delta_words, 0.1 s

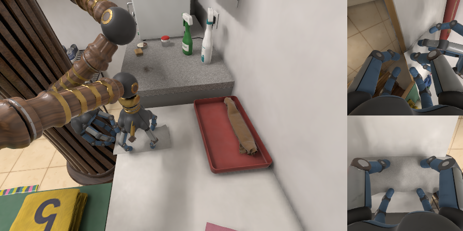R -171 580 409, -1 100 0, -77 -1 64, 114, tips 0 -67 179, 67 0 178, 0 66 179, -65 1 178. L -312 589 427, 74 64 -20, 62 -55 56, 45, tips 0 33 179, 33 0 179, 0 -32 179, -32 0 179. Base. Camera 1419, -4 74 68, 100 5 0

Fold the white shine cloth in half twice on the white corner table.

R left 1 down 2 tipaway 0 open 1t500500500i500500500m501501501r499500500 L right 4 down 5 near 5 tipleft 1 close 1t500500500i500500500m500500500r500500500 B500500500
